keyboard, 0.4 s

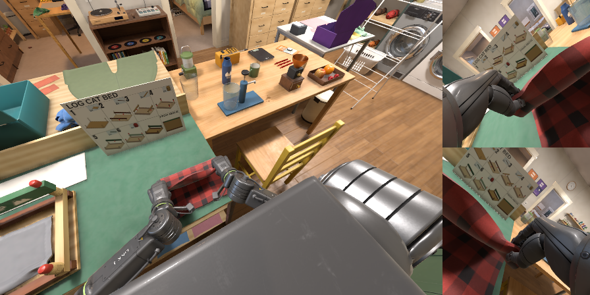R -25 594 304, -19 91 36, -43 -41 81, 8, tips 12 20 104, 18 41 105, 3 40 106, -11 39 103, -23 40 92. L -213 592 208, -18 92 35, 43 40 -81, 4, tips 15 -32 103, 19 -47 107, 4 -50 105, -10 -43 100, -23 -40 92. Base. Camera 1516, 0 83 56, 100 0 0

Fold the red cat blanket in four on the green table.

R> d10 f16 s20 i2 j1 x8 L> d10 f16 s20 i2 j1 x4
